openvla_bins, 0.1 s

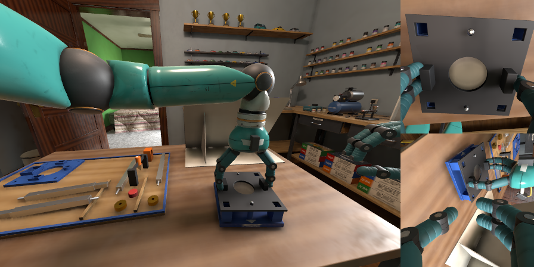R 312 53 256, -75 47 46, -55 -84 -3, 22, tips 0 -20 146, 12 19 146, -12 19 146. L 111 122 339, 0 96 28, 100 0 0, 108, tips 0 64 146, 12 -61 147, -12 -61 146. Base. Head 19 17. Camera 285, 0 -96 -30

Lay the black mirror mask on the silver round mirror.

128 128 128 128 128 128 44 128 128 128 128 128 128 128 128 128 128 128 128 128 128 128 226 128 129 128 128 127 128 128 127 128 128 128 128 128 128
